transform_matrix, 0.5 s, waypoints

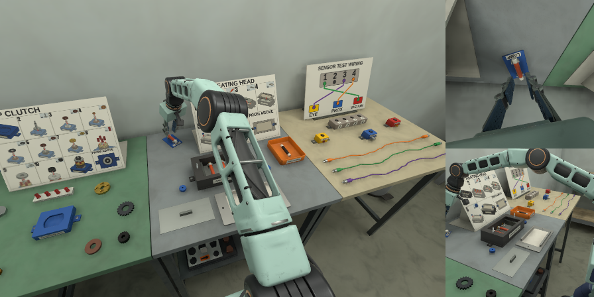R 806 116 72, 36 19 -91, -44 90 1, 31. Base. Camera 0 110 649, 71 -22 -67, -30 -95 0
matrix: -0.825 -0.438 0.358 0.806 -0.395 0.899 0.189 0.116 -0.404 0.014 -0.914 0.072; gripper: 0.031
base: 0.000 0.000 0.000

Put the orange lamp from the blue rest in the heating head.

matrix: -0.813 -0.459 0.358 0.805 -0.416 0.889 0.194 0.114 -0.407 0.009 -0.913 0.034
